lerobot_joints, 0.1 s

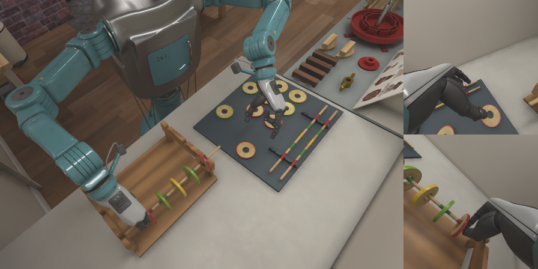R joints 113 61 -91 74 88 -60 7, 661 -426 105, 0 0 -100, 99 12 0, 0, tips 15 37 124, 16 56 125, 6 44 67. L joints 117 19 -95 82 69 -58 90, 670 -12 141, 6 -45 -89, -99 -13 0, 52, tips 15 -1 125, 15 -92 125, 6 -44 74. Torso joints 168. Base. Camera 921 -379 742, -47 30 -83, 62 78 -7
{"right_j1.pos": 113.2, "right_j2.pos": 61.0, "right_j3.pos": -91.3, "right_j4.pos": 74.3, "right_j5.pos": 88.0, "right_j6.pos": -59.8, "right_j7.pos": 7.3, "right_grip.pos": 0, "right_thumb_x.pos": 15.4, "right_thumb_y.pos": 37.4, "right_thumb_z.pos": 124.3, "right_index_x.pos": 16.3, "right_index_y.pos": 56.0, "right_index_z.pos": 125.3, "right_middle_x.pos": 6.1, "right_middle_y.pos": 44.0, "right_middle_z.pos": 66.9, "left_j1.pos": 116.9, "left_j2.pos": 18.6, "left_j3.pos": -95.0, "left_j4.pos": 82.4, "left_j5.pos": 68.8, "left_j6.pos": -57.8, "left_j7.pos": 89.5, "left_grip.pos": 54, "left_thumb_x.pos": 15.3, "left_thumb_y.pos": -1.3, "left_thumb_z.pos": 124.6, "left_index_x.pos": 14.7, "left_index_y.pos": -92.1, "left_index_z.pos": 125.5, "left_middle_x.pos": 6.1, "left_middle_y.pos": -43.6, "left_middle_z.pos": 74.5, "t1.pos": 168.4, "forward.pos": 0.0, "left.pos": 0.0, "turn_left.pos": 0.0}

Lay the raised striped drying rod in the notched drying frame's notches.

{"right_j1.pos": 113.0, "right_j2.pos": 61.0, "right_j3.pos": -91.0, "right_j4.pos": 72.8, "right_j5.pos": 88.8, "right_j6.pos": -59.9, "right_j7.pos": 5.6, "right_grip.pos": 0, "right_thumb_x.pos": 16.0, "right_thumb_y.pos": 42.9, "right_thumb_z.pos": 122.6, "right_index_x.pos": 17.0, "right_index_y.pos": 50.8, "right_index_z.pos": 123.7, "right_middle_x.pos": 6.0, "right_middle_y.pos": 43.9, "right_middle_z.pos": 66.6, "left_j1.pos": 117.4, "left_j2.pos": 22.7, "left_j3.pos": -96.3, "left_j4.pos": 81.8, "left_j5.pos": 71.6, "left_j6.pos": -59.8, "left_j7.pos": 81.5, "left_grip.pos": 54, "left_thumb_x.pos": 15.4, "left_thumb_y.pos": -1.5, "left_thumb_z.pos": 124.5, "left_index_x.pos": 14.7, "left_index_y.pos": -92.3, "left_index_z.pos": 125.5, "left_middle_x.pos": 6.0, "left_middle_y.pos": -44.3, "left_middle_z.pos": 75.0, "t1.pos": 168.2, "forward.pos": 0.0, "left.pos": 0.1, "turn_left.pos": 0.0}
